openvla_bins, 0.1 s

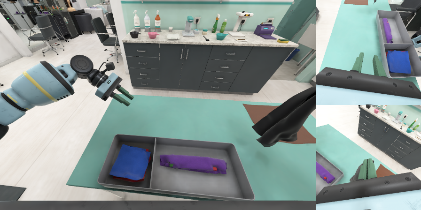R 435 -48 269, -27 -22 94, 72 -69 5, 2. L -128 -21 497, 73 57 37, -28 75 -61, 28. Base. Head 0 46. Camera 1348, 0 -70 -72

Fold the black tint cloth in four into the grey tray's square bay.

117 122 133 127 123 121 7 128 128 128 128 128 128 65 128 128 128 128 128
